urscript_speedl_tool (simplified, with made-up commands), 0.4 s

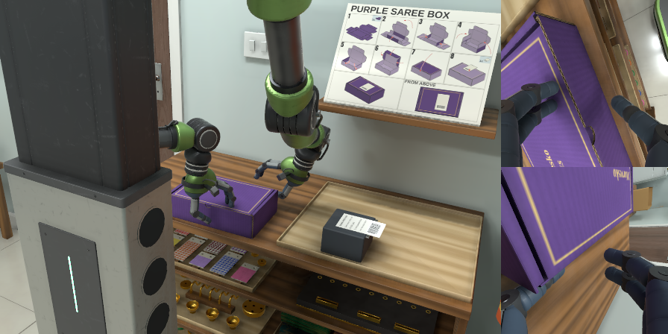R 60 638 1312, -72 57 40, -47 -82 33, 44, tips 0 -31 145, 12 30 147, -12 30 147. L -73 646 1155, 41 87 26, -74 49 -47, 60, tips 0 39 145, 12 -37 147, -12 -38 147. Base. Camera 715, 1 41 91, 100 -3 0

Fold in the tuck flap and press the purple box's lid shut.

right: speedl(in_tool([0.000, 0.000, 0.000, 0.00, 0.00, 0.00]), a=5)
right: rq_move(165)
right: set_thumb([0.000, 0.000, 0.000])
right: set_index([0.000, 0.000, 0.000])
right: set_middle([0.000, 0.000, 0.000])
left: speedl(in_tool([-0.006, -0.037, -0.054, 0.00, 0.00, 0.00]), a=5)
left: rq_move(138)
left: set_thumb([0.000, 0.000, 0.000])
left: set_index([0.000, -0.007, 0.000])
left: set_middle([0.000, 0.000, 0.000])
set_base([0.000, 0.000, 0.000])
